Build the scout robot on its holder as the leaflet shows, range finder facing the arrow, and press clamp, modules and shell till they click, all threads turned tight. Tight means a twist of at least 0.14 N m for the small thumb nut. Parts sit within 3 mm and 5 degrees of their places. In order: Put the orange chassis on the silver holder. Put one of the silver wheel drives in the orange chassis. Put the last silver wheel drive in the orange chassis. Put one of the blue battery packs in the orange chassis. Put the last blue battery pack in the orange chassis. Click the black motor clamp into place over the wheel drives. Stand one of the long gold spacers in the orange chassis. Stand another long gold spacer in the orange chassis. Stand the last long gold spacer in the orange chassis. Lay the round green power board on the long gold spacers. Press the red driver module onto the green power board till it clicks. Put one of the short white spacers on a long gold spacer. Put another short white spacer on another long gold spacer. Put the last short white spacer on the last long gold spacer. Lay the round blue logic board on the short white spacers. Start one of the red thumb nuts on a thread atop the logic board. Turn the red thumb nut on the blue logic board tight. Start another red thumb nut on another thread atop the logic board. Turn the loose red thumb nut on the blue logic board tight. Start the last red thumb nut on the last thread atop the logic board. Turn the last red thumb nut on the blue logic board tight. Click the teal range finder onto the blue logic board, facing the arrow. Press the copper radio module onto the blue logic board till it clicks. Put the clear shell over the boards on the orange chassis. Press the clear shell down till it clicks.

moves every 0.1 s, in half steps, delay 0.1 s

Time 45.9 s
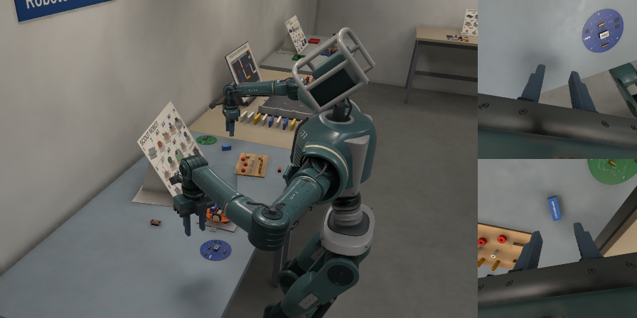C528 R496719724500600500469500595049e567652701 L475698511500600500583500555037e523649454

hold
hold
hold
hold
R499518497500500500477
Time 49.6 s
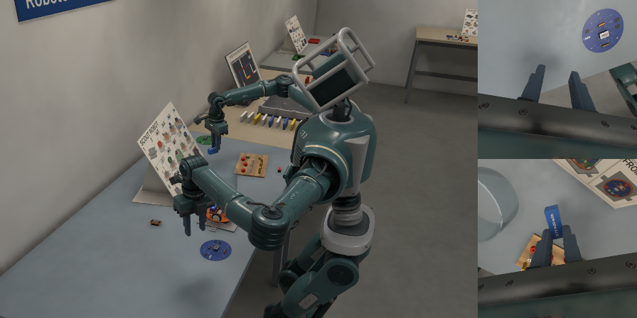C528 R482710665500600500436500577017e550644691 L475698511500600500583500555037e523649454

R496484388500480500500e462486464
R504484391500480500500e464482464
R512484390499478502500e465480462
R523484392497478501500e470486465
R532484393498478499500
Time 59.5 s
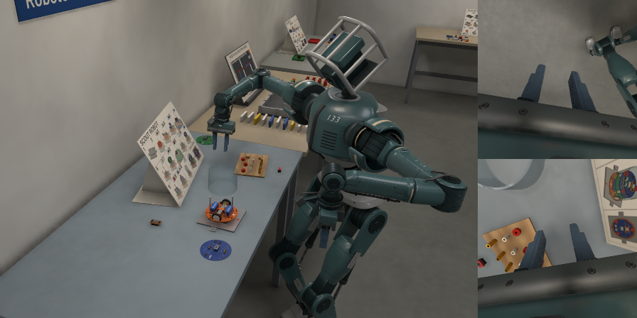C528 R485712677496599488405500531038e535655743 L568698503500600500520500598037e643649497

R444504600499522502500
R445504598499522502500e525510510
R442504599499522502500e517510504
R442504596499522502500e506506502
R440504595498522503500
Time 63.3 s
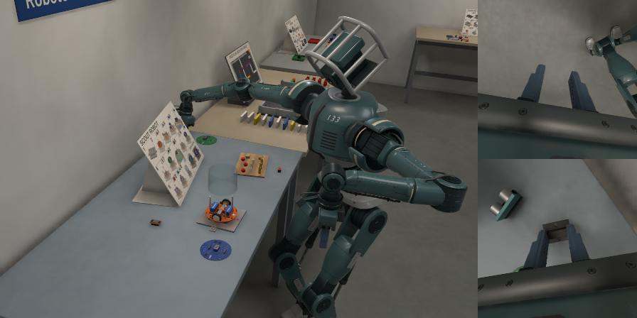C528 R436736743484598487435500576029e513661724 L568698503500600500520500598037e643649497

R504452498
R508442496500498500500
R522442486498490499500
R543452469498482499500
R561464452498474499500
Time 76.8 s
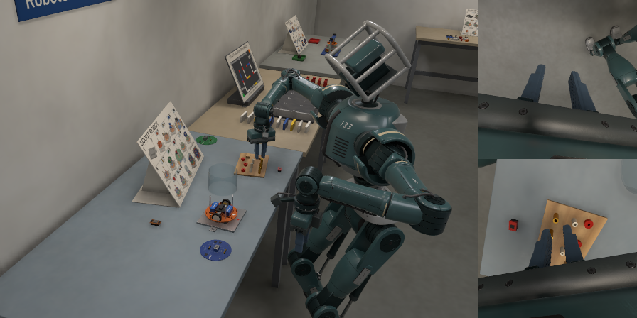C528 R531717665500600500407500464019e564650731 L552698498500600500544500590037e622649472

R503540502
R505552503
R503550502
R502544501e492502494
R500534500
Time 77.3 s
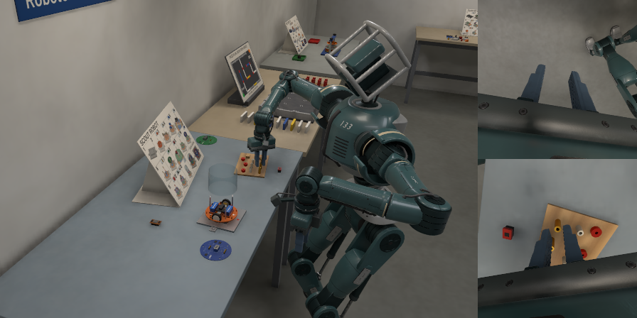C528 R531728666500600500407501464019e563652731 L552698498500600500544500590037e622649472

R500518500
hold
hold
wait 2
R500500500499500502481
hold
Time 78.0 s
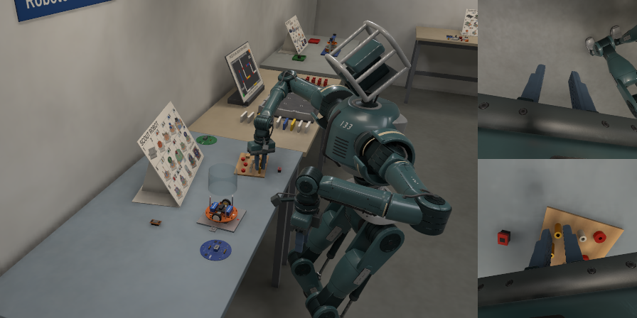C528 R531731666500600500407500464019e562652730 L552698498500600500544500590037e622649472

R500500500500500500500
hold
R500496500
R500480500
R497462493500502500500
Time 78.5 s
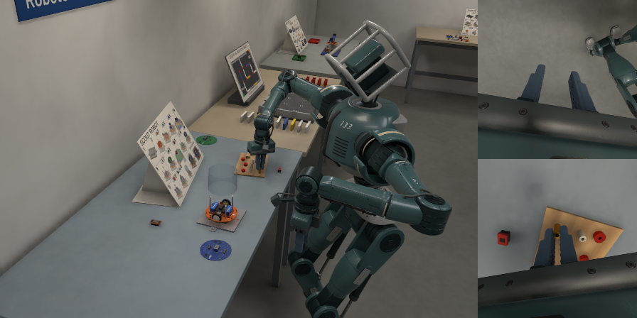C528 R531730666500600500407500464009e563652731 L552698498500600500544500590037e622649472

R488456468500508500500
R477462438500514500500
R465470416500518500500
R462474404500520500500e408470423
R462476399500522500500e414472417
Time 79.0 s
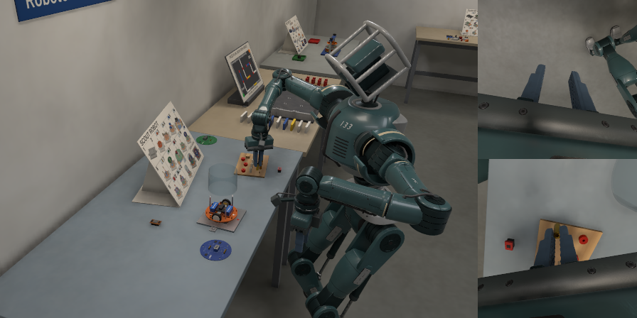C528 R526720652500600500403500474009e547647719 L552698498500600500544500590037e622649472

R462474399499522502500e424476409
R464476400498522499500e435482410
R461476401497522501500
R461476401499522502500
R461476401499522502500
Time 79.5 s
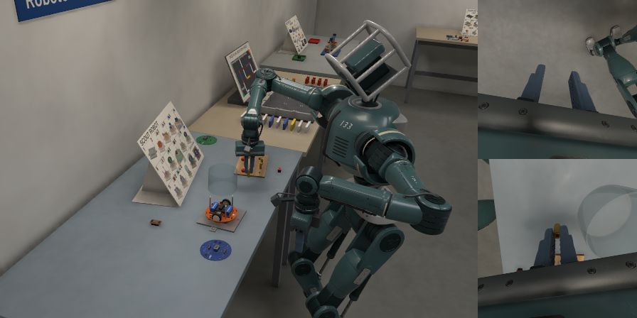C528 R516714626500600500400500494009e530642695 L552698498500600500544500590037e622649472

R462474399500522500500
R461476401500522500500
R461476401499520502500
R461476401499520502500e488488400
R463476402499522502500
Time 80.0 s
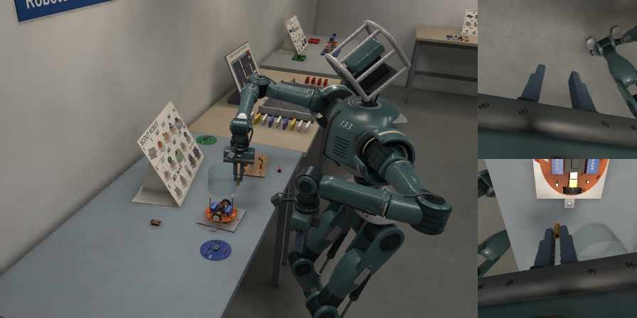C528 R506707600501600500401501514009e523640669 L552698498500600500544500590037e622649472

R461476401499522502500
R465484406499520502500
R468496415499518502500
R478518444501512503500
R488534475499506502500
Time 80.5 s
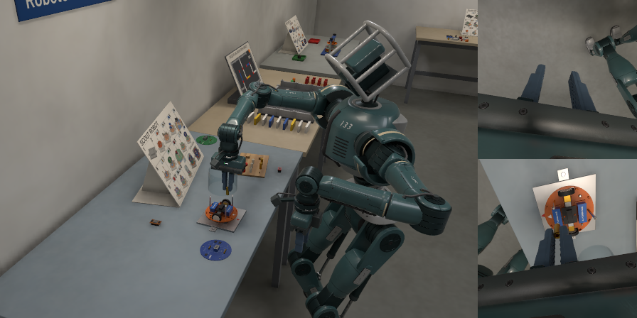C528 R497704575501600500405501532009e524642644 L552698498500600500544500590037e622649472

R495530497499502502500
hold
hold
hold
R504504501
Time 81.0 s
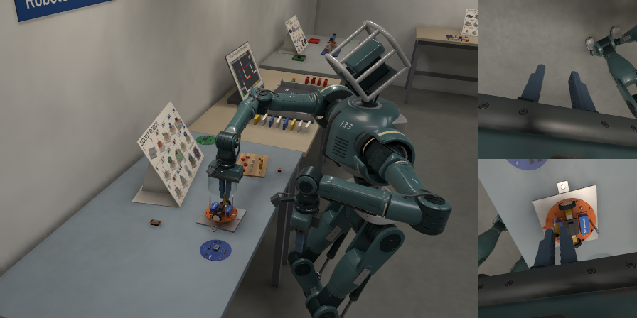C528 R497709574500600500406500533009e524644643 L552698498500600500544500590037e622649472

R508508498
R508508498
hold
hold
hold
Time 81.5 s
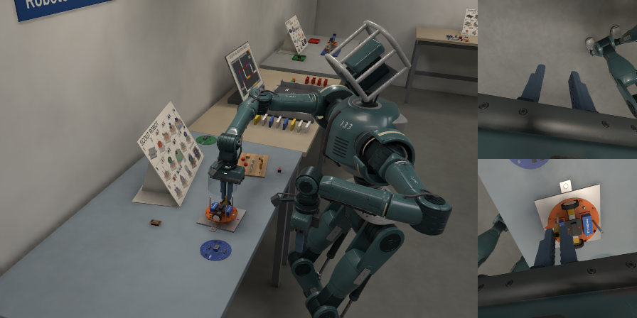C528 R498710574500600500406500533009e524644644 L552698498500600500544500590037e622649472

R499502502
R499504502
R499508502
R500510500
R500512500
R500512500
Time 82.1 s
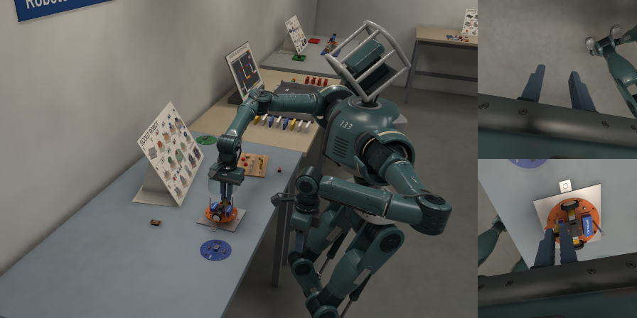C528 R498712574500600500406500533009e524646644 L552698498500600500544500590037e622649472

hold
hold
hold
R500520500
R500542500
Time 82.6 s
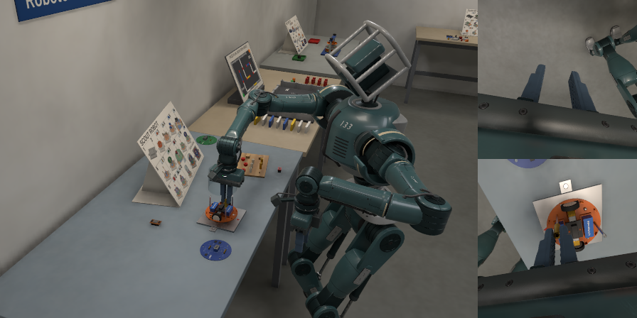C528 R498714574500600500406500533009e524647643 L552698498500600500544500590037e622649472

R500556500
R500552500
R500542500
R500530500
hold
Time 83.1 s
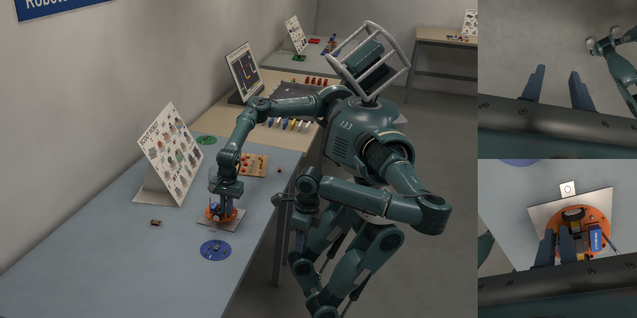C528 R498726574500600500406500533009e524653642 L552698498500600500544500590037e622649472

R500504500
hold
hold
R500502500500500500510
R500502500500500500507
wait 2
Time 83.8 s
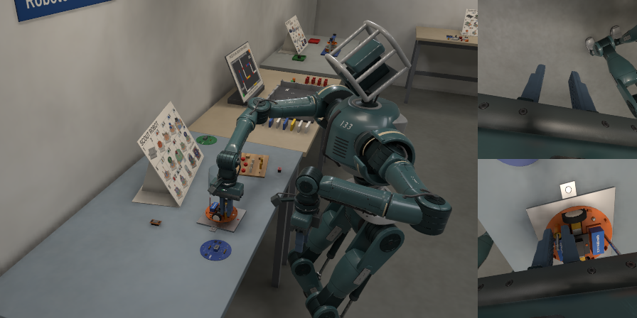C528 R498727574500600500406500533016e524654642 L552698498500600500544500590037e622649472

hold
hold
R500478500
R500458500
R500446500
R502448501
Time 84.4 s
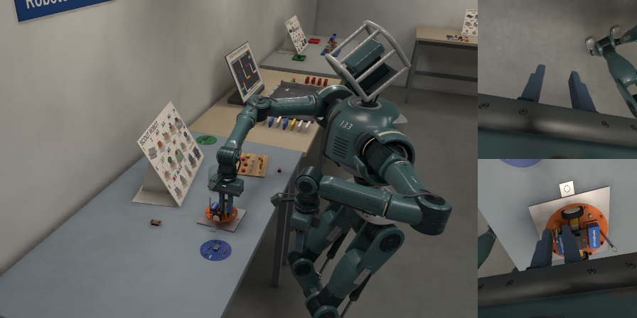C528 R498720574500600500406500533016e524650643 L552698498500600500544500590037e622649472

R503446507501502498500
R506448519501504498500
R517466550500508500500
R526486578500514500500
R533500597500516500500
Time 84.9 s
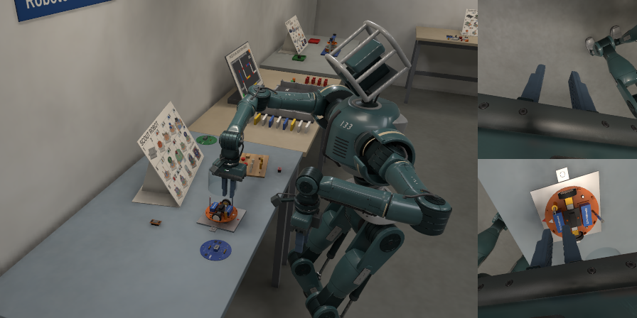C528 R501709583500600500408500539016e523643655 L552698498500600500544500590037e622649472

R535506601500518500500e501480605
R535510601501518498500e508486602
R535510601499518497500e515490599
R536510604501518498500
R535508601501518498500
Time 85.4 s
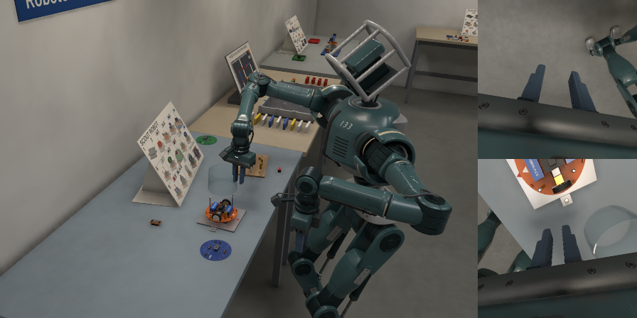C528 R510711610499600500415500553016e525639682 L552698498500600500544500590037e622649472

R535510601501516498500
R534510603501516498500
R536510604501518498500
R535508601501518498500
R533508600501518498500e566508591
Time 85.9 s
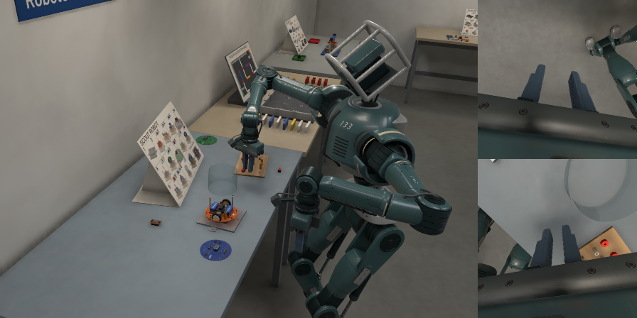C528 R519713636500600500424500565016e537641707 L552698498500600500544500590037e622649472

R535508601501518498500
R535508601500516500500
R535508601500516500500
R535508599501516498500
R532508592501516498500
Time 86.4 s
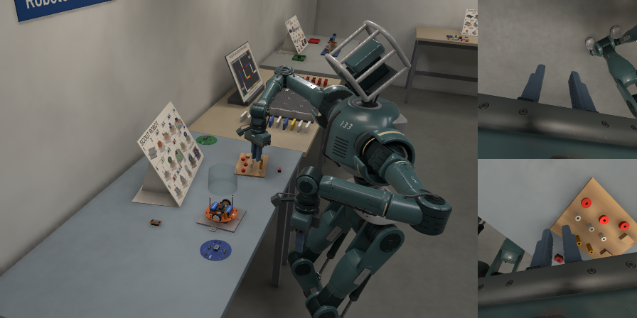C528 R528715663500600499435501576016e561648730 L552698498500600500544500590037e622649472

R526508576503514499500
R518506556503510499500
R510502528
R503500509
hold
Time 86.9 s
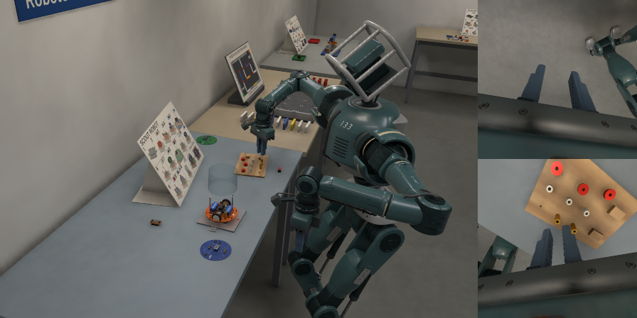C528 R532717675500600500441500581016e576653736 L552698498500600500544500590037e622649472

hold
R500520500500500500503
R502540501
R504550501
R504550501
R502544501
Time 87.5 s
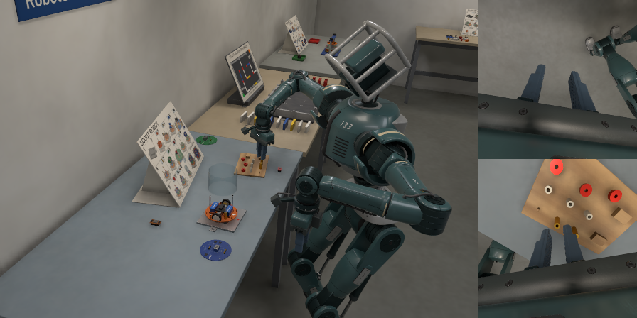C528 R533725675501600500441500581019e574654736 L552698498500600500544500590037e622649472

R500534500
R500518500
R500506500
hold
hold
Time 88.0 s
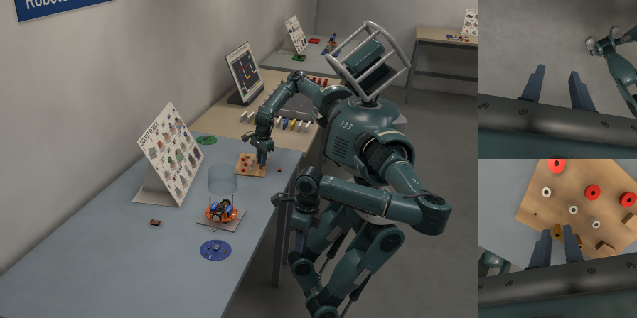C528 R533730675500600500441500581019e573654735 L552698498500600500544500590037e622649472

R500500500500500500481
hold
hold
hold
R500488500
R500468500
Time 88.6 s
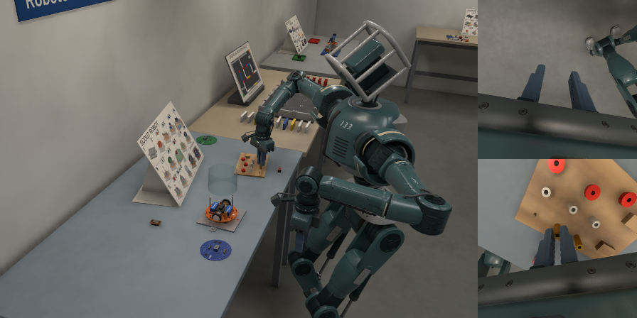C528 R533730675501600500441500581010e573654735 L552698498500600500544500590037e622649472

R494458481499498502500
R482462452500496500500
R472468423500492500500
R465474406500488500500
R465478399500488500500
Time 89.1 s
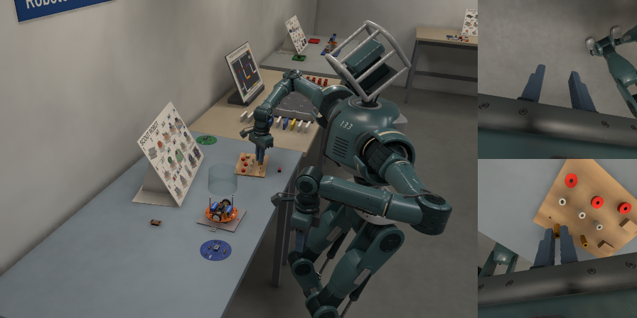C528 R529721664500600500438500578010e559649728 L552698498500600500544500590037e622649472

R465478399500488500500e401468421
R465478399498488499500e414468417
R465478399497488501500
R463478398499488502500
R463478398499488502500
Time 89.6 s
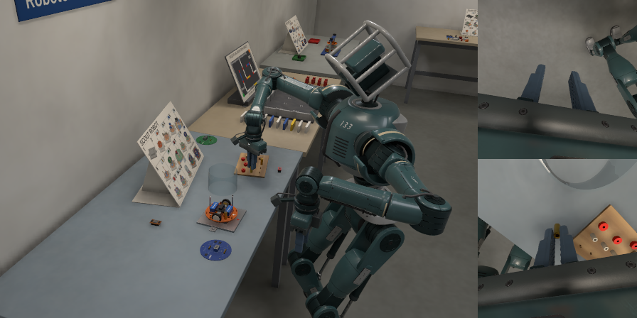C528 R520715637500600500429500571010e536643706 L552698498500600500544500590037e622649472

R463478398500488500500
R465478401498488499500
R465478401497488501500
R464478400499488502500e473486404
R464480400500488500500
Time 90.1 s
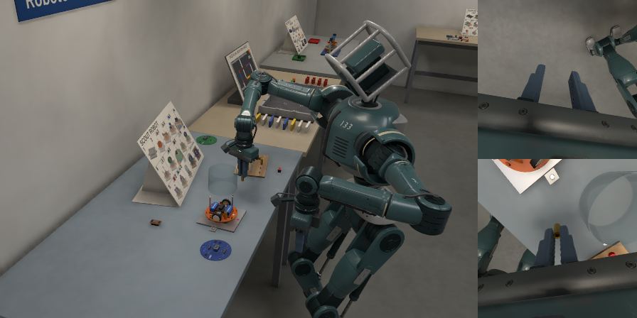C528 R510710611501600500422501563010e525640681 L552698498500600500544500590037e622649472

R464478400500488500500
R472490420499490502500
R482510449
R491520474499498502500
hold
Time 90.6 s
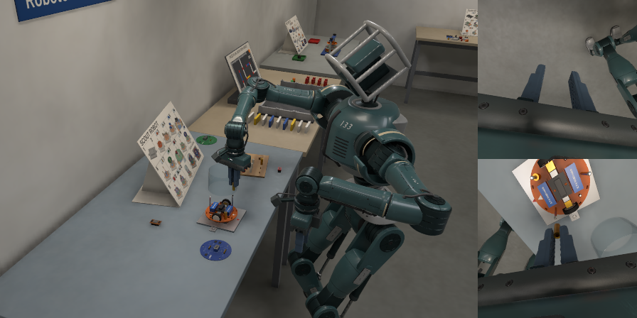C528 R504708591501600500417501556010e522642662 L552698498500600500544500590037e622649472

R497502498
hold
R500500500
R502502501
R502504501
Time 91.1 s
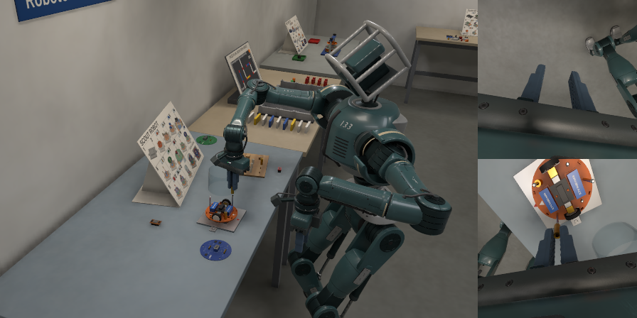C528 R503709590501600500417501556010e522642662 L552698498500600500544500590037e622649472

R502508501
R500512500
R500514500
R500514500
R500512500
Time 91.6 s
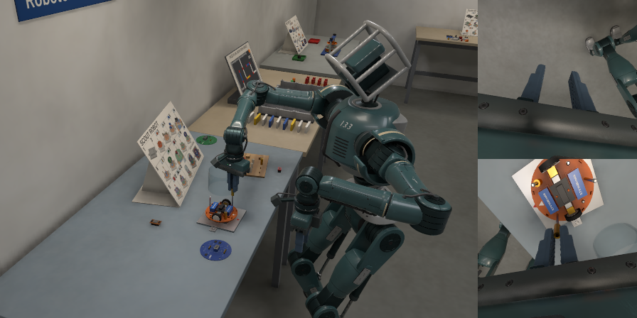C528 R503711590501600500417501556010e522643662 L552698498500600500544500590037e622649472

hold
hold
hold
R500520500
R499542502
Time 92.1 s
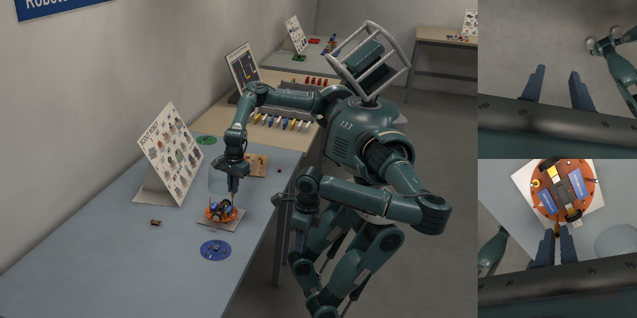C528 R503714590501600500417501556010e522645662 L552698498500600500544500590037e622649472

R500554500
R500552500
R502542501
R501530503
R500514500
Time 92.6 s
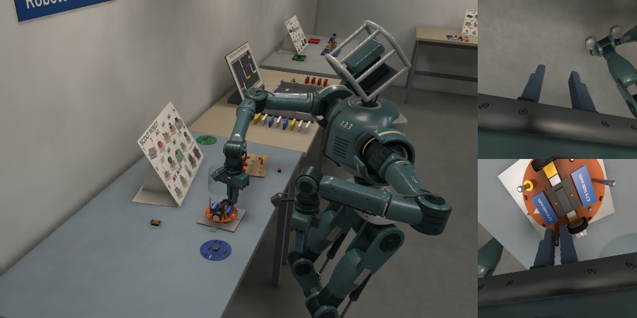C528 R503726590501600500417501556010e521651661 L552698498500600500544500590037e622649472

hold
hold
R500500500
R500500500500498500510
R500500500500498500506
R500500500500500500500
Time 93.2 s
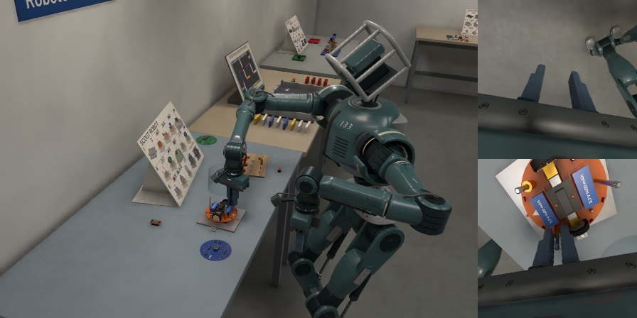C528 R503726590501600500417501556020e521651661 L552698498500600500544500590037e622649472

hold
hold
hold
R500480500
R500460500
R498448499
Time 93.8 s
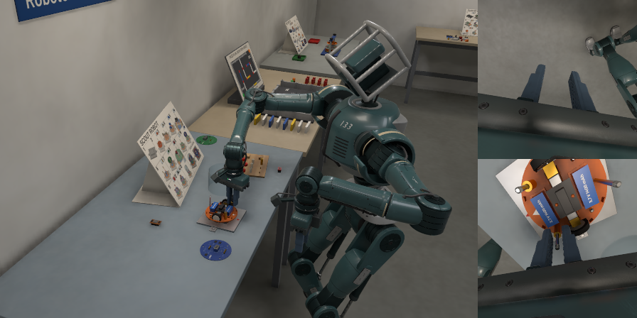C528 R503723590501600500417501556016e522649661 L552698498500600500544500590037e622649472

R501450503
R507458522500504500500
R516470545500508500500
R524486572500514500500
R527498591500518500500
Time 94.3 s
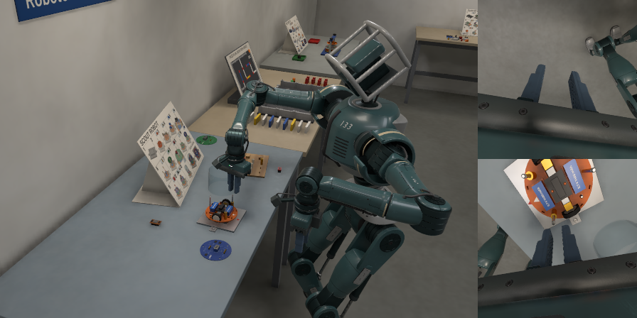C528 R505713596500600499419501559016e523643671 L552698498500600500544500590037e622649472

R531504601501518498500e521486597
R533504600501518498500
R535504601501518498500
R534504603501520498500
R532504602501520498500
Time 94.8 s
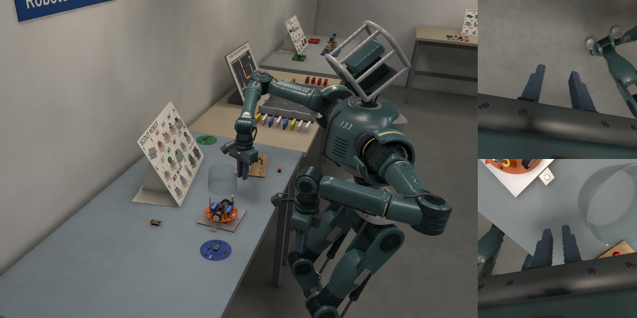C528 R514714623500600499430501572016e531642697 L552698498500600500544500590037e622649472

R533504600500518500500
R533504600500518500500
R533504600501518498500e572508583
R532504602503520499500
R532504602503518499500
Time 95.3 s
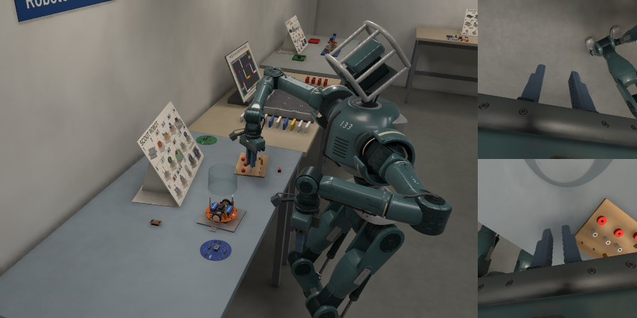C528 R522715649500600499444501583016e549645721 L552698498500600500544500590037e622649472

R533504600501518498500
R533504600501518498500
R533504597500518500500
R529504592502518501500
R524504575503514499500
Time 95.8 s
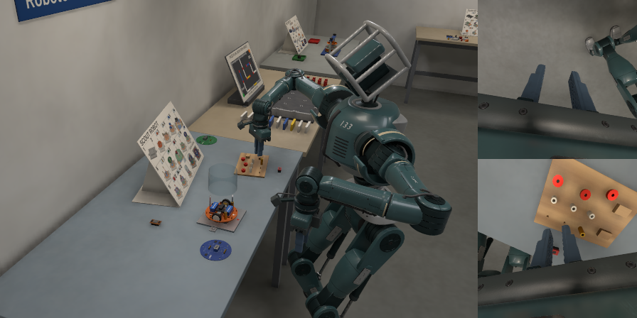C528 R531716675500600499459501591016e578654737 L552698498500600500544500590037e622649472

R519502554501510498500
R510500528
R502500511
hold
hold
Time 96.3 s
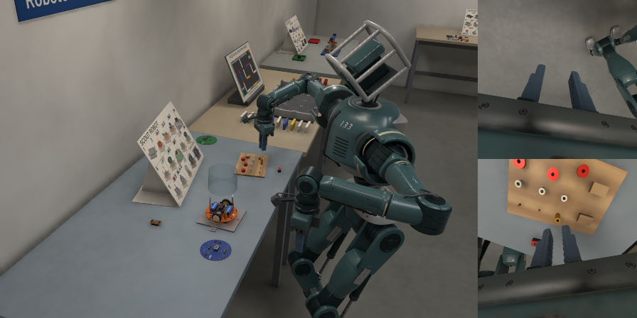C528 R534716685500600500464500593016e587657739 L552698498500600500544500590037e622649472

R500520500502500501503
R503538499
R503550499
R502550501
R502544501
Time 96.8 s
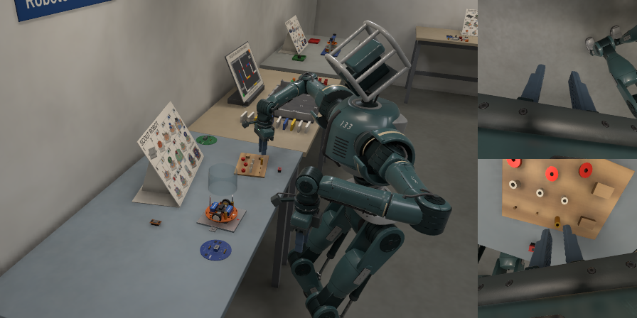C528 R534724685500600500464500593019e585656738 L552698498500600500544500590037e622649472

R502534501
R500518500
hold
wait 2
R500498500
R498496499
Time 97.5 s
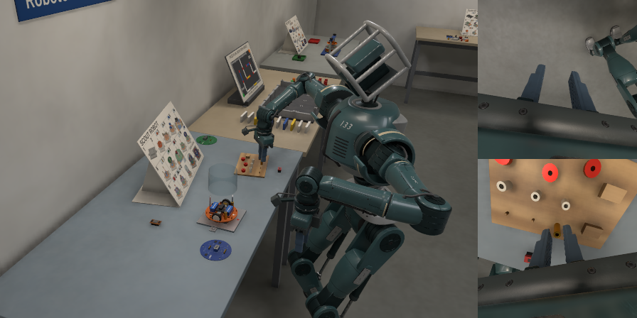C528 R534730685500600500464500593019e584656738 L552698498500600500544500590037e622649472

hold
hold
hold
R500500500501500498481
hold
hold
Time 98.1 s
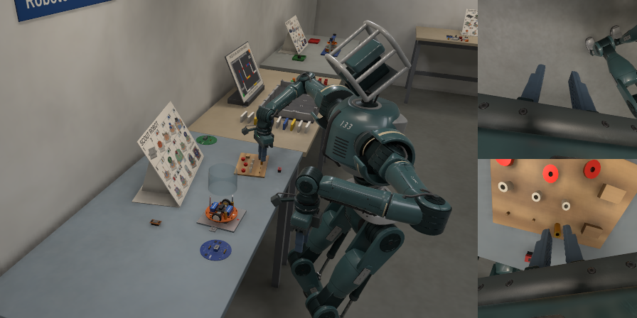C528 R534729685500600501464500593015e584656738 L552698498500600500544500590037e622649472

hold
hold
hold
R502490501
R500470500
R495450489
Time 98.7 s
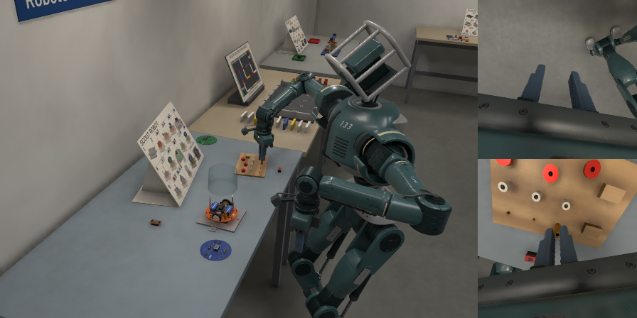C528 R534728685500600501464499593009e585656738 L552698498500600500544500590037e622649472

R486442474
R475446452
R460460427500498500500e409468470
R450468410e388456458
R448472406500498500500e389452446
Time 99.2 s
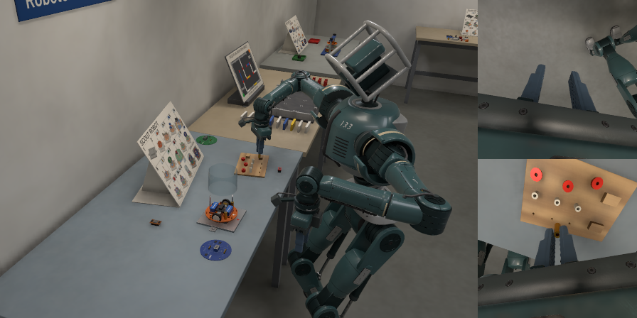C528 R528715673500600501463499593009e567650733 L552698498500600500544500590037e622649472

R449472405500498500500e396458436
R450472406499496502500e407462430
R450472403497496501500e416464424
R449472405
R448470406500498500500
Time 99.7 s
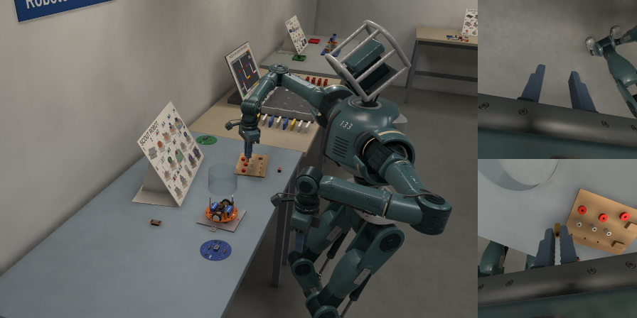C528 R515708648501600501461500592009e543640713 L552698498500600500544500590037e622649472

R449470407
R450472406499498502500
R450472406499496502500
R449472405
R449472405
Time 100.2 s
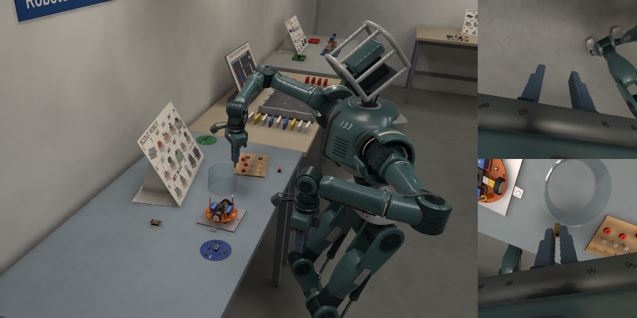C528 R502700623501600501459500591009e529636689 L552698498500600500544500590037e622649472

R450472406499498502500
R450472406499496502500
R449474407
R450478410500498500500
R458498423500498500500
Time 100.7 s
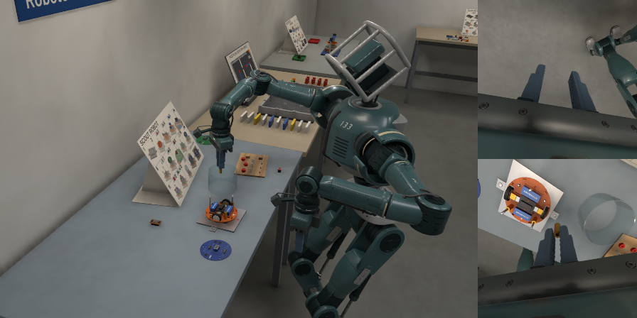C528 R488693598501600501457500590009e524636661 L552698498500600500544500590037e622649472

R469528445499498502500
R480548469
R491556489
R497554498
R499550502
